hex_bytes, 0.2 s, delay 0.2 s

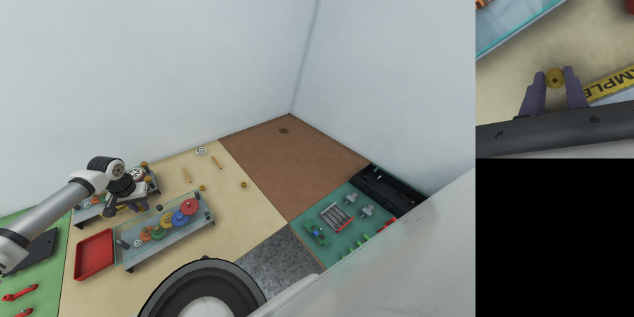R -363 555 291, 0 100 0, -97 0 -26, 25. Base. Camera 594, 0 71 71, 100 0 0

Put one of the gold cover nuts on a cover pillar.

95081E6457FD7F38E4FFB800800800
